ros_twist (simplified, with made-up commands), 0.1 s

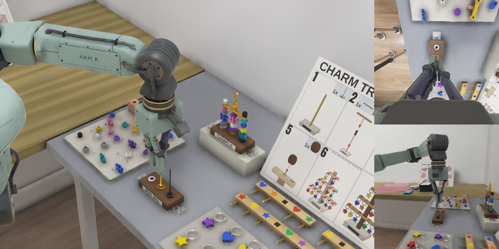R 615 -78 95, 0 0 -100, 97 -26 0, 1. Base. Camera -168 -657 935, 67 43 -61, 56 -83 2

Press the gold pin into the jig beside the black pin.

twist: {linear: {x: -0.001, y: 0.000, z: -0.024}, angular: {x: 0.00, y: 0.00, z: 0.00}}
gripper: {position: 0.000}
cmd_vel: {linear: {x: 0.000, y: 0.000}, angular: {z: 0.00}}
